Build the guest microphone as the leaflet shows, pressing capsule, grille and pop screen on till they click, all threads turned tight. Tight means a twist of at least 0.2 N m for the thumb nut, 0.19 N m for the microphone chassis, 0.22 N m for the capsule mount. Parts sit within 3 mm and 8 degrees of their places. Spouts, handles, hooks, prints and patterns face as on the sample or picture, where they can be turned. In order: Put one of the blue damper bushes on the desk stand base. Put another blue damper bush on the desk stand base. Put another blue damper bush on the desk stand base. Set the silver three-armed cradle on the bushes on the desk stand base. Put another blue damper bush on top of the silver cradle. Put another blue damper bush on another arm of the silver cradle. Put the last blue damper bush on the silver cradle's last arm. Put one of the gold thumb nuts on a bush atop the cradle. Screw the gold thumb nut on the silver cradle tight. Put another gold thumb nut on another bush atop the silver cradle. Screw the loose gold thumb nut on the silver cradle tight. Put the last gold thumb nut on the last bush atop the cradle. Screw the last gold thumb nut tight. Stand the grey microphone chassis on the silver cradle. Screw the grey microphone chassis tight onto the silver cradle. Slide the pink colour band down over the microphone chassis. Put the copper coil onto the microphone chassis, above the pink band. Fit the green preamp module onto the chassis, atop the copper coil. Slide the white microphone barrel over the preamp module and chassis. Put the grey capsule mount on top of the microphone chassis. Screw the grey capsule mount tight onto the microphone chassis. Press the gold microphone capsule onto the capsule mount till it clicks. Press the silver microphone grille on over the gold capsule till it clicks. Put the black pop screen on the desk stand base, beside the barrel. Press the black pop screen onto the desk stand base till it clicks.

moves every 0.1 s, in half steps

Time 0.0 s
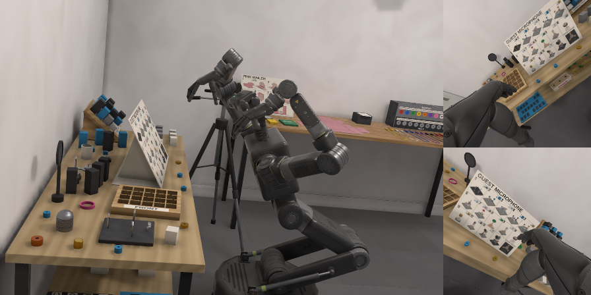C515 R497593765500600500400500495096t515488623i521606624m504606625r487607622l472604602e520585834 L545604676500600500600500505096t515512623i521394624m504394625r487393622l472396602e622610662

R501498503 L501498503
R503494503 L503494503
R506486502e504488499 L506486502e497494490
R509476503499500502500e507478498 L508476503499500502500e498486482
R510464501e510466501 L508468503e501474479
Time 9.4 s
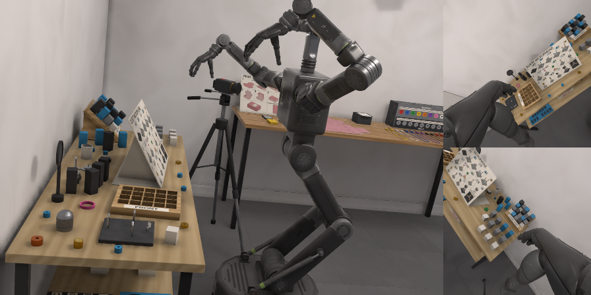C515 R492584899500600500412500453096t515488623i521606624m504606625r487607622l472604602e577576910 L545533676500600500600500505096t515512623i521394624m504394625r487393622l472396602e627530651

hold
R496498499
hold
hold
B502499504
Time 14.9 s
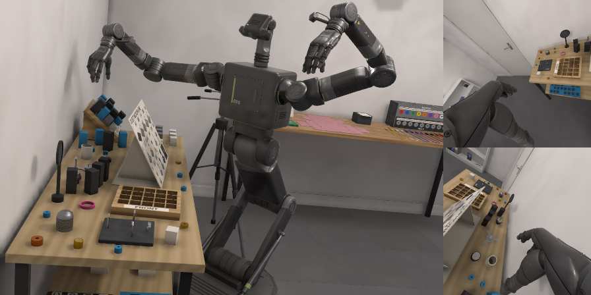C515 R387584764500600500475500403096t515488623i523606624m506606625r489543592l477550598e434576835 L587533654500600500563500578096t515512623i521394624m504394625r487393622l472396602e661530699

Rr502488463l504476457
Rr501499488l500497472
Rr500500498l500500492
R498502499t500502501i500494501m500497500r500500497l500500496
R493514507500498500500t500508501i500489501m500492500
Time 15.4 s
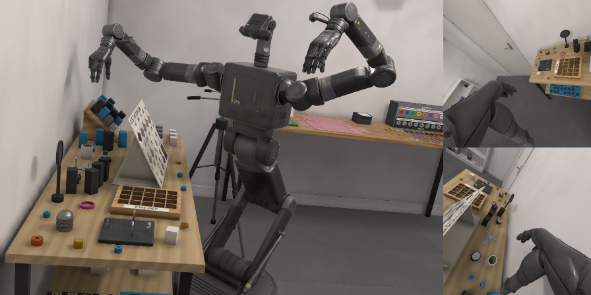C515 R386584764500600500476500403096t515489623i523601625m506604625r490540567l479539561e434576835 L587533654500600500563500578096t515512623i521394624m504394625r487393622l472396602e661530699

R488532516500494500500t500511501i501486500m500488500
R480556528500492500500t500513501i501488500m500488500
R474576536500490500500t500511500i500495500m500489500
R474592536500488500500t500505500i500497500m500495500
R478600531502488501500t500501500m501500500
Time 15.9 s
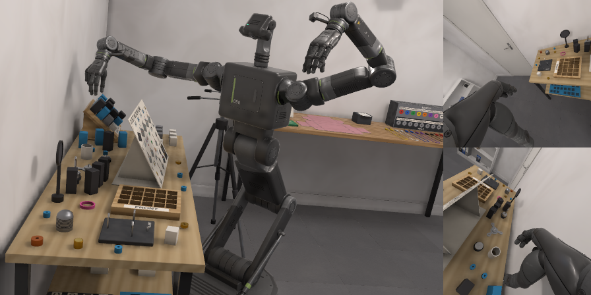C515 R381602772500600500484500401069t515505624i524587625m506589625r490540566l478539560e439573843 L587533655500600500563500578096t515512623i521394624m504394625r487393622l472396602e661530699

R484604523502488501500t500507500i500496500m500497500r500501499l500501499
R487606515500488500500t500502500i500500501m500498500r500501500
R490608510500490500500t500505500i500498500m500496500r500500499
R495608504500490500500t500498500i500501500m501500500r500500501l501500501
R497608500500488500500m500501500
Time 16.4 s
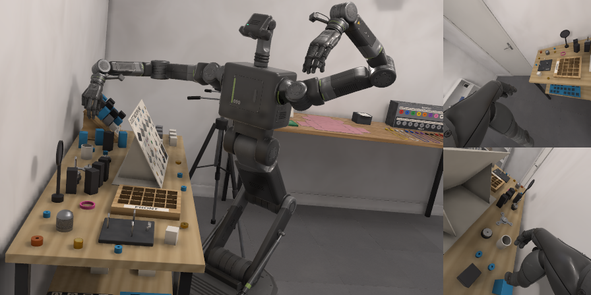C515 R379630776500600500494500400063t515508625i524586626m507587625r490540566l479539560e440576844 L587533655500600500563500578096t515512623i521394624m504394625r487393622l472396602e661530699

R500610497500488500500i500502500m500501500
R500606497502488501500e498556476
R500600497502488501500e497552473
R500580497500490500500r500500499
R501560498500494500500
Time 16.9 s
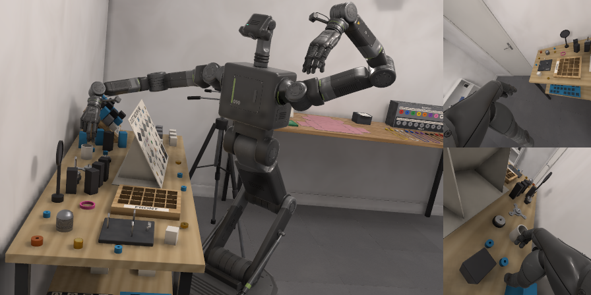C515 R378655776500600500504500400066t515507625i524587625m506587625r490540566l479539560e439591837 L587533654500600500563500578096t515512623i521394624m504394625r487393622l472396602e661530699

R500538497
R500524497
R500510497
hold
hold
R501510498t500502500i500498500m500497500
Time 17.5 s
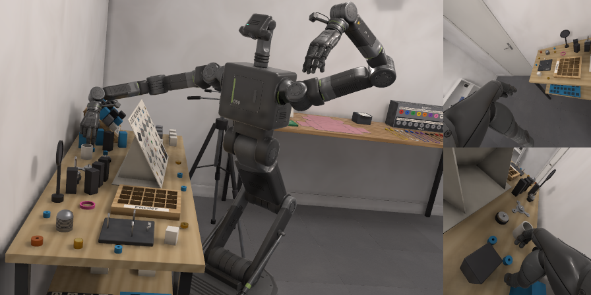C515 R379660776500600500505500400066t515507625i524587625m506587625r490540566l479539560e439594836 L587533654500600500563500578096t515512623i521394624m504394625r487393622l472396602e661530699

R503522500t500508500i500492500m500492500
R501530498t500511500i500488500m500488500
R500528497t500511500i500488500m500488500
R500522497t500510500i500488500m500488500
R501516498t500510500i500487500m500488500
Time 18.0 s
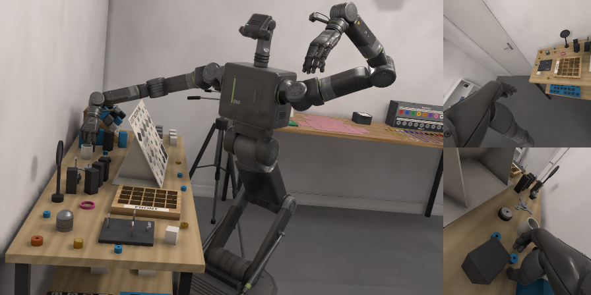C515 R379666776500600500505500400037t515520625i524572626m506572625r490540566l479539560e439598834 L587533654500600500563500578096t515512623i521394624m504394625r487393622l472396602e661530699

Rt500510500i500487500m500488500
Rt500511500i500494500m500494500
Rt500510500i500494500m500494500
Rt500502499i499497499m500497499l500500499
Rt500505497i499494498m500494497r500500498l500500498
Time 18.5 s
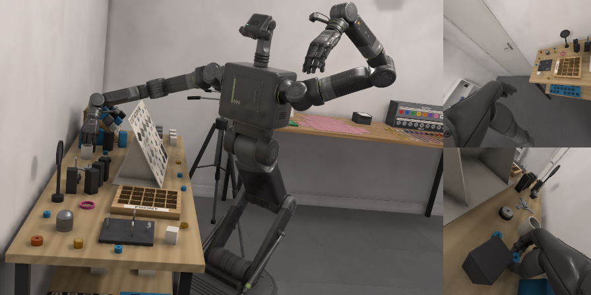C515 R379667776500600500505500400016t515530625i524560626m506561626r490540566l479539560e440598833 L587533654500600500563500578096t515512623i521394624m504394625r487393622l472396602e661530699

Rt501511495i499493497m499493496r500500497l500500497
Ri499495498r500500497
Rt501513496i499495498m500494498r500500497l501500497
Rt501512497r500500497
Ri499494498r500500497l500500498
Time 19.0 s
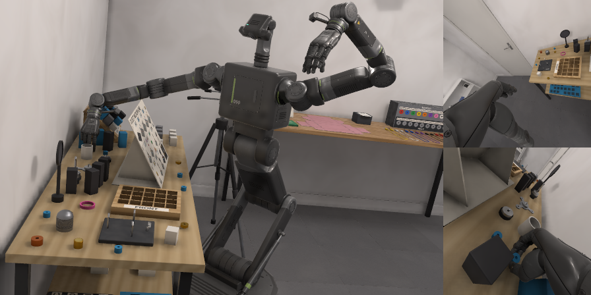C515 R379667776500600500505500400014t515530624i524559625m507560625r491540561l479540555e440598833 L587533654500600500563500578096t515512623i521394624m504394625r487393622l472396602e661530699

Rr500500497l500500498
hold
R500496497i499494499r499501498l500501498
R501480496500498500500
R501458491500494500500
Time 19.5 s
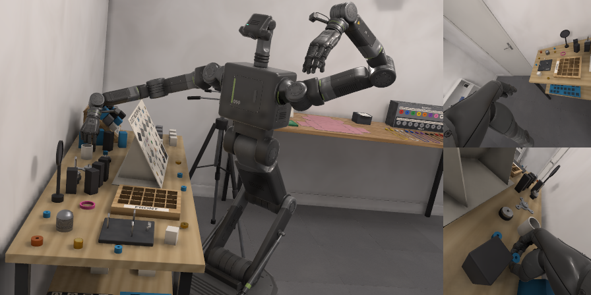C515 R379666776500600500505500400014t515530624i524558626m507560625r490541558l479540553e440598834 L587533654500600500563500578096t515512623i521394624m504394625r487393622l472396602e661530699

R507432480500492500500r500501498l500501498
R512416469500490500500
R515406462500490500500
R517404456501490498500r500502499
R518402451501490498500
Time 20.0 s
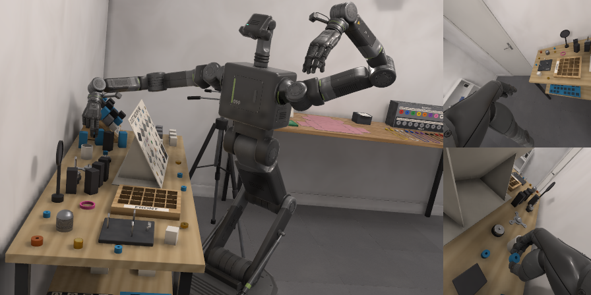C515 R382645768500600500513500401014t515530624i524558626m507560625r490542556l478541551e438590835 L587533655500600500563500578096t515512623i521394624m504394625r487393622l472396602e661530699

R519402450500490500500
R521404451500490500500e485482479
R521404451500488500500e484486471
R519406450500488500500e483490463
R520406448498490499500e480492456
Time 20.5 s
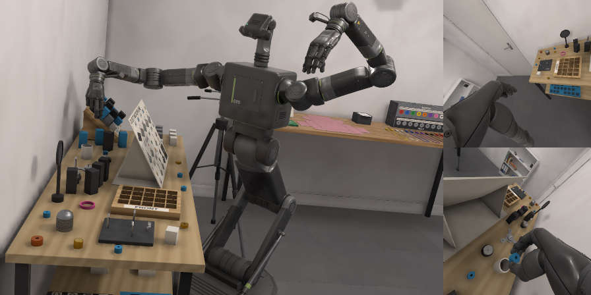C515 R387620756499600500523500403014t515530624i524558626m507560625r490543555l478541551e434586829 L587533654500600500563500578096t515512623i521394624m504394625r487393622l472396602e661530699

R519406450500490497500e479486450
R519406450501490498500e479488440
R519406450500490500500e479480438
R521406451500490500500e481476434
R520406452500488500500
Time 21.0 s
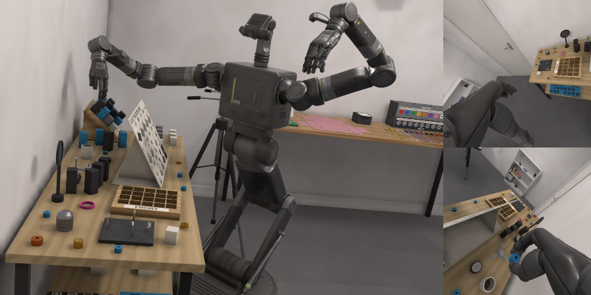C515 R392598744500600500531500405014t515530624i524558626m507560625r490543555l478541551e428582814 L587533654500600500563500578096t515512623i521394624m504394625r487393622l472396602e661530699

R520410452500488500500
R517424460500492500500
R513438468500494500500
R507466483
hold
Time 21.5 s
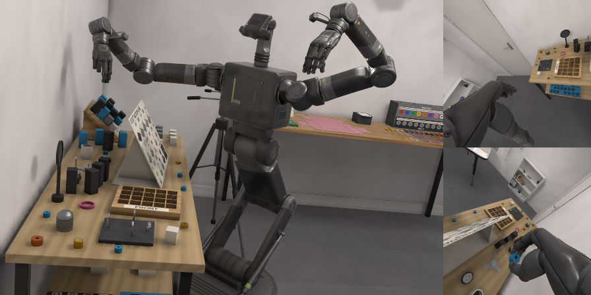C515 R396578734500600500539500408014t515530624i524558626m507560625r490543555l478541551e426574800 L587534654500600500563500578096t515512623i521394624m504394625r487393622l472396602e661530699

hold
hold
hold
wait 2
R499500502
hold
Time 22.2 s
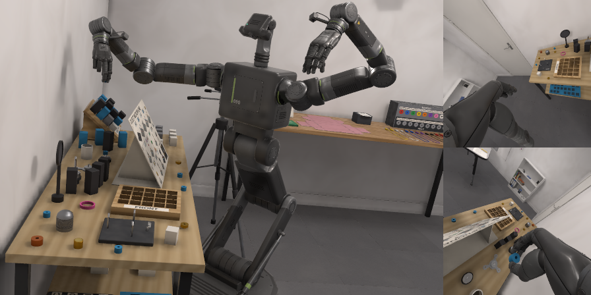C515 R396578734500600500538500408014t515530624i524558626m507560625r490543555l478541551e426574800 L587533654500600500563500578096t515512623i521394624m504394625r487393622l472396602e661530699

hold
hold
hold
B504504500
B512512501
B521522501
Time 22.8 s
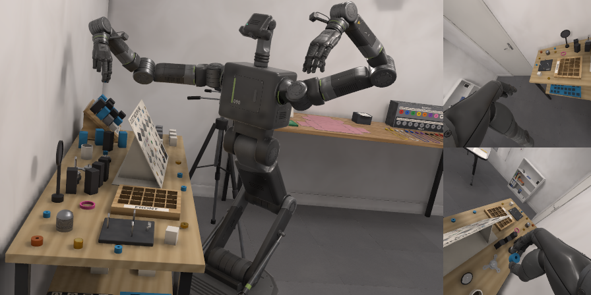C515 R396578734500600499538499408014t515530624i524558626m507560625r490543555l478541551e426574798 L587533653500600499563501578096t515512623i521394624m504394625r487393622l472396602e661530696

B530530501
Rt502511497i498494497 B537537502
R501498488 B542542502
B545546502
B547548502
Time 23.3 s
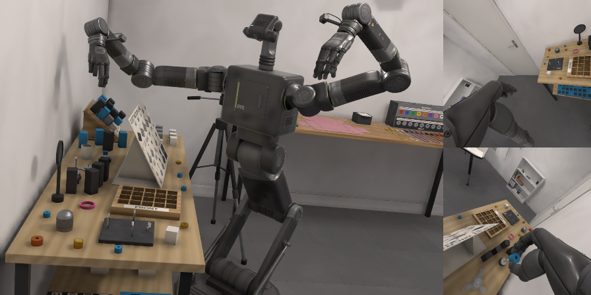C515 R400578703500600500539500408014t516530624i523558625m507559625r490543555l478541551e429574769 L591534624500600500563500578096t515512623i521394624m504394625r487393622l472396602e665530670

B546547503
B544545503
B542542502
B536536501
B529530501
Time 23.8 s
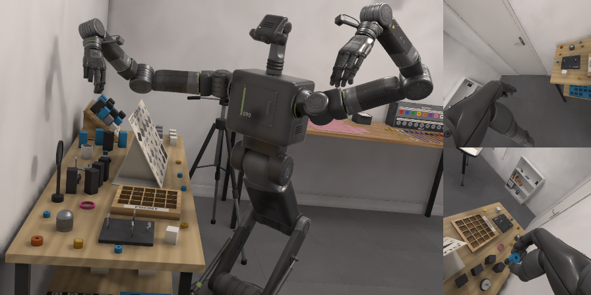C515 R403578672500600500540500408014t516530624i523558625m507559625r490543555l478541551e433574737 L596534594500600500562500578096t515512623i521394624m504394625r487393622l472396602e669530639

B522523501
B513513501
hold
hold
hold
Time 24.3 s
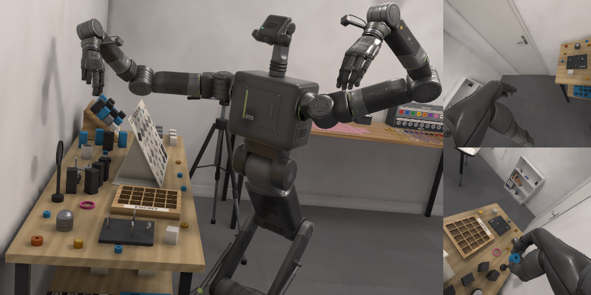C515 R405578661500600500540500408014t516530624i523558625m507559625r490543555l478541551e434574728 L597533584500600500562500579096t515512623i521394624m504394625r487393622l472396602e670530630

hold
hold
hold
hold
Rt500511497i500494498m499494497
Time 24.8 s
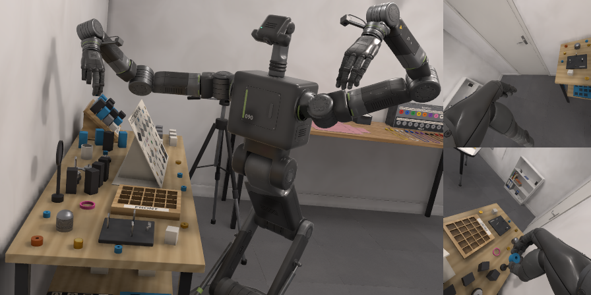C515 R405578661500600500540500408014t516530624i523558625m507559625r490543555l478541551e434574727 L597534584500600500562500579096t515512623i521394624m504394625r487393622l472396602e670530630

hold
hold
hold
Re500494507
Re500484517
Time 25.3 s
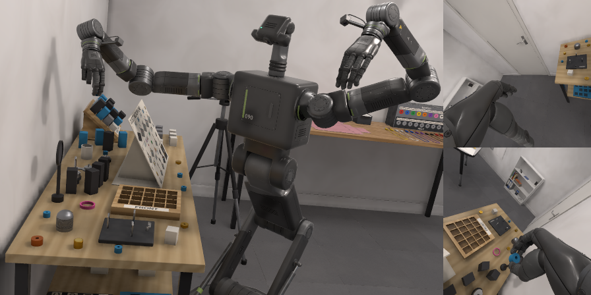C515 R405578661500600500540500408014t516530624i524558625m506559625r490543555l478541551e434574728 L597533584500600500562500579096t515512623i521394624m504394625r487393622l472396602e670530630

Re499476522
Re501474526
Re500474523
Re502476521
Re501474518
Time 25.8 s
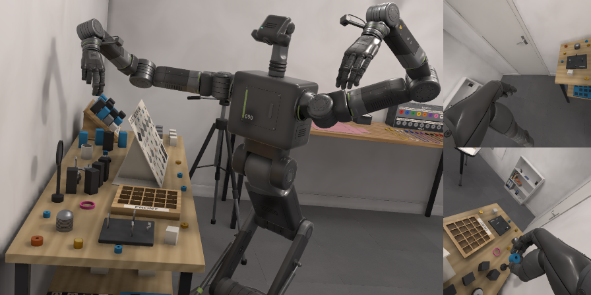C515 R405579661500600500540500408014t515530624i524558625m506559625r490543555l478541551e434567733 L597533584500600500562500579096t515512623i521394624m504394625r487393622l472396602e670530630

hold
Re501488508
hold
hold
hold
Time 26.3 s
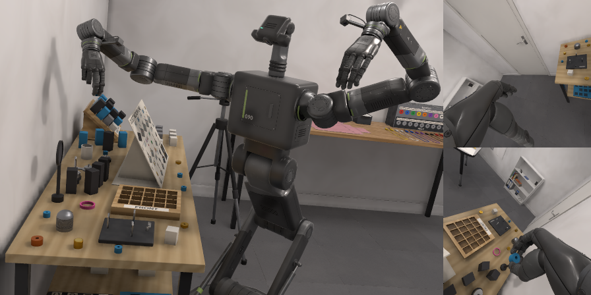C515 R405578661500600500540500408014t515530624i524558625m506559625r490543555l478541551e434565735 L597533584500600500562500579096t515512623i521394624m504394625r487393622l472396602e670530630

R504506488500502500500
R512514474500504500500
R522528451500506500500
R528540433500508500500
R534550418500510500500
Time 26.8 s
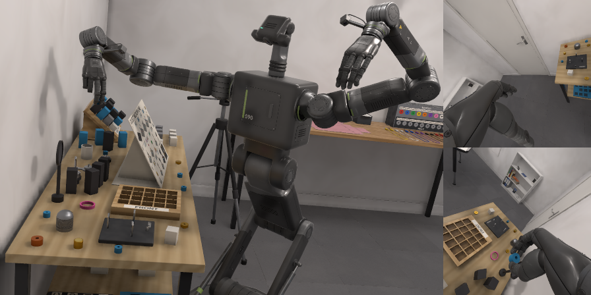C515 R409585650500600500535500406014t515530624i524558625m506559625r490543555l478541551e434567733 L597533584500600500562500579096t515512623i521394624m504394625r487393622l472396602e670530630

R539554412500510500500
R543556407500510500500
R541558406500510500500e502514451
R538556409499510502500e504518451
R538556409499510502500e506516445
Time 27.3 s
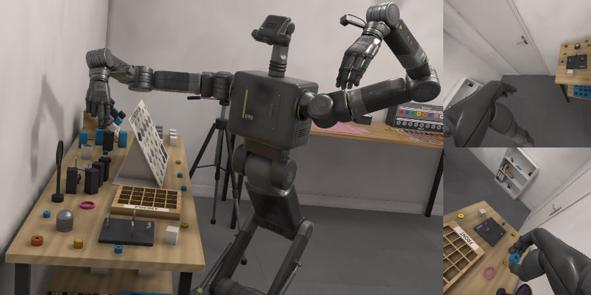C515 R420600627500600500527500404014t515530624i524558625m506559625r490543555l478541551e434572721 L597533584500600500562500579096t515512623i521394624m504394625r487393622l472396602e670530630

R541558408498510499500e510522437
R538556409498512499500
R540556410499510502500
R540558410499510502500
R538560413499510502500
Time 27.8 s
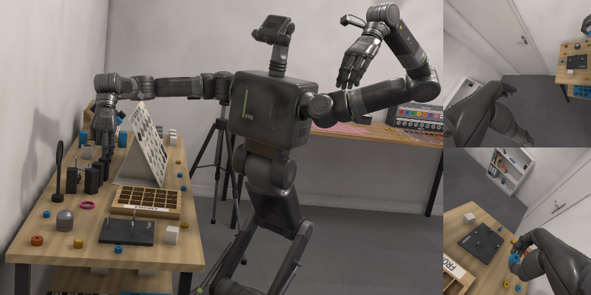C515 R430614605500600500519500402014t515530624i524558625m506559625r490543555l478541551e438578703 L597534584500600500562500579096t515512623i521394624m504394625r487393622l472396602e670530630

R535566416500510500500
R533574422500510500500
R530582433499510502500e536528439
R519592454499510502500e530534460
R510596477497510500500e522542477
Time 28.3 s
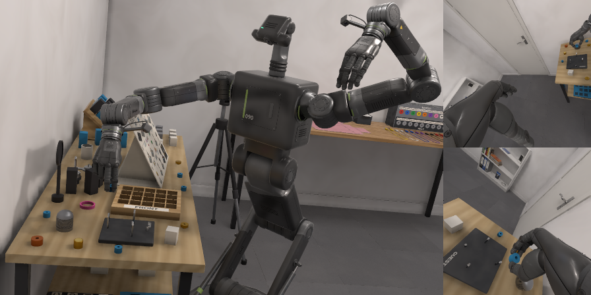C515 R438637586500600501509501400014t515530624i524558625m506559625r490543555l478541551e447585686 L598534583500600500562500579096t515512623i521394624m504394625r487393622l472396602e670530630

R502586494498510499500e517540490
R500562500
R498538503499504502500
R499524502
R499510502
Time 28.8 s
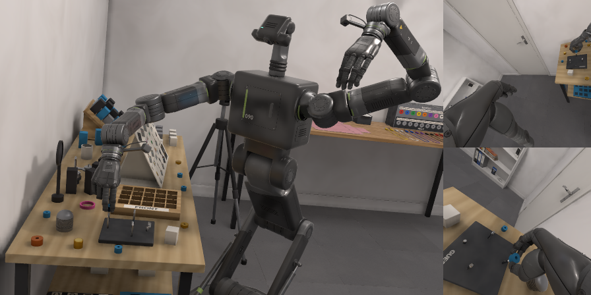C515 R438649585500600500505500400014t515530624i524558625m506559625r490543555l478541551e450592685 L598534584500600500562500579096t515512623i521394624m504394625r487393622l472396602e670530630

hold
hold
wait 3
R499496502
R498496503
hold
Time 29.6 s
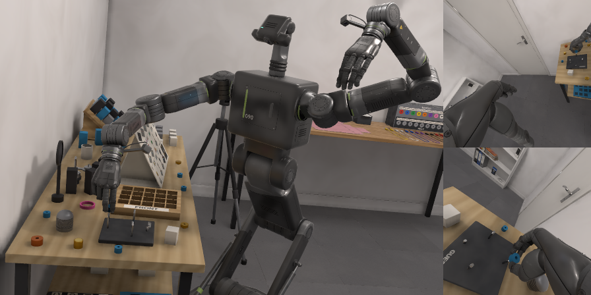C515 R438650585500600500505500400014t515530624i524558625m506559625r490543555l478541551e450592685 L598534584500600500562500579096t515512623i521394624m504394625r487393622l472396602e670530630

hold
hold
R499502502t501516496i498492498m500492497
R499506502t501517495i498491497m500491496
R499510502
R499512502t502517495
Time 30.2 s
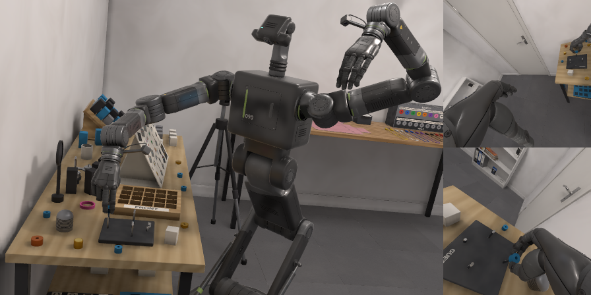C515 R438651585500600500505500400013t515530624i524557625m507559625r490543555l478541551e450593685 L598534584500600500562500579096t515512623i521394624m504394625r487393622l472396602e670530630

R500510503
hold
hold
hold
hold
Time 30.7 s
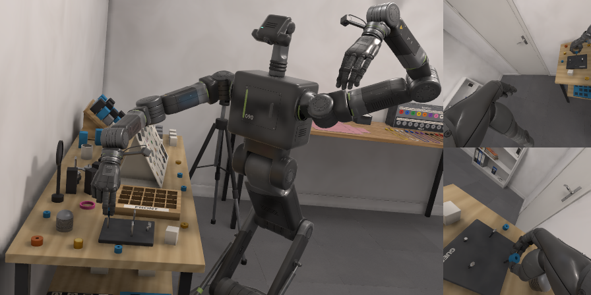C515 R438653585500600500505500400013t515530624i524557625m507559625r490543555l478541551e451594685 L598534584500600500562500579096t515512623i521394624m504394625r487393622l472396602e670530630

R498510503
R498522503
R499528502
R499530502
R499532502
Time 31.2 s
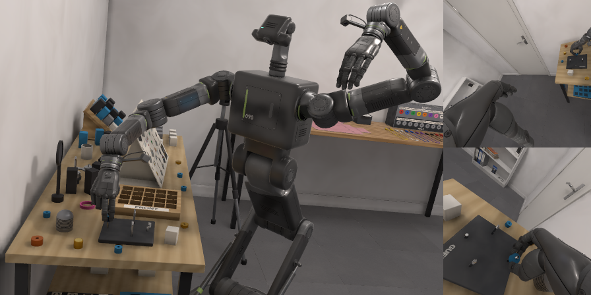C515 R438659585500600500505500400013t515530624i524557625m507559625r490543555l478541551e452596684 L598534584500600500562500579096t515512623i521394624m504394625r487393622l472396602e670530630

R499528502
R499524502
R499520502
R499512502
hold
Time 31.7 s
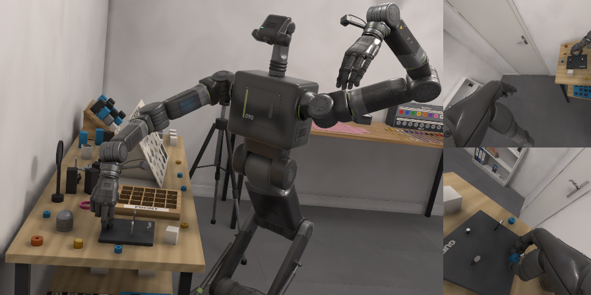C515 R438664585500600500505500400013t515530624i524557625m507559625r490543555l478541551e455599682 L598534584500600500562500579096t515512623i521394624m504394625r487393622l472396602e670530630

hold
hold
R499496502t501509498i499496499m499495499
R499494502t500499500i500499500m500499500
R499492502i500501500m500501500
R499492502t500499500i500501500m500502500
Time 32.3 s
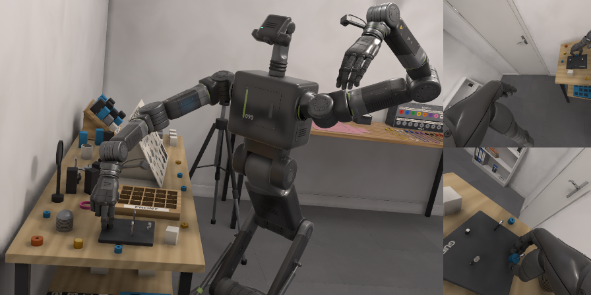C515 R438663585500600500505500400017t515528624i525558625m507560625r490543555l478541551e454599683 L598534584500600500562500579096t515512623i521394624m504394625r487393622l472396602e670530630

R500482503t500499500i500502500
R500466503t500498500i500503500m500503500
R499438504500502500500t500492500i500511500m500509500r500498504l500499503e475468514
R497414508500506500500t500489500i499515500m500513500r500499503e467456520
R492398517500510500500t500493500m500511500r500498506l501498506e462450531
